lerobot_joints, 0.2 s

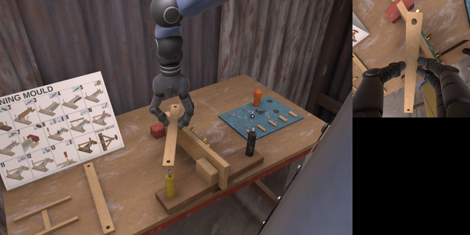R joints 102 36 -117 109 -69 4 -69, 713 -183 1007, -3 0 -100, -64 -77 1, 26, tips 0 -24 176, 15 24 177, -15 24 178. Torso joints 837. Base. Camera 58 247 1593, 67 -45 -59, -58 -82 -3
{"j1.pos": 102.0, "j2.pos": 35.8, "j3.pos": -117.0, "j4.pos": 108.7, "j5.pos": -68.6, "j6.pos": 4.1, "j7.pos": -69.4, "grip.pos": 17, "thumb_x.pos": 0.0, "thumb_y.pos": -24.2, "thumb_z.pos": 175.8, "index_x.pos": 15.2, "index_y.pos": 23.8, "index_z.pos": 177.2, "middle_x.pos": -15.2, "middle_y.pos": 23.9, "middle_z.pos": 177.6, "t1.pos": 837.2, "forward.pos": 0.0, "left.pos": 0.0, "turn_left.pos": 0.0}

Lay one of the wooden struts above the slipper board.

{"j1.pos": 101.9, "j2.pos": 35.8, "j3.pos": -117.0, "j4.pos": 108.5, "j5.pos": -68.5, "j6.pos": 4.1, "j7.pos": -69.6, "grip.pos": 7, "thumb_x.pos": 0.0, "thumb_y.pos": 0.3, "thumb_z.pos": 165.2, "index_x.pos": 15.2, "index_y.pos": 5.0, "index_z.pos": 170.4, "middle_x.pos": -15.2, "middle_y.pos": 4.2, "middle_z.pos": 170.7, "t1.pos": 837.2, "forward.pos": 0.0, "left.pos": 0.0, "turn_left.pos": 0.0}
